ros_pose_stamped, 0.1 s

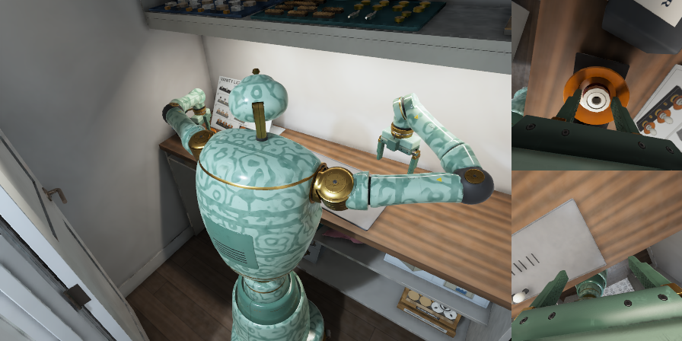R 370 -335 1087, -2 0 -100, -39 -92 1, 110. L 461 643 913, 1 -1 -100, 100 10 1, 54. Base. Camera -541 -443 1772, 62 48 -63, 54 -83 -10
right_pose: {position: {x: 0.3702, y: -0.3354, z: 1.0872}, orientation: {x: 0.980, y: -0.200, z: -0.009, w: 0.003}}
right_gripper: {position: 0.1100}
left_pose: {position: {x: 0.4613, y: 0.6430, z: 0.9134}, orientation: {x: 0.672, y: 0.740, z: -0.003, w: 0.008}}
left_gripper: {position: 0.0535}
base: {forward: 0.0000, left: 0.0000, turn_left: 0.000}

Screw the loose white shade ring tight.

left_pose: {position: {x: 0.4610, y: 0.6428, z: 0.9132}, orientation: {x: 0.673, y: 0.740, z: -0.003, w: 0.008}}
base: {forward: 0.0000, left: 0.0002, turn_left: 0.000}
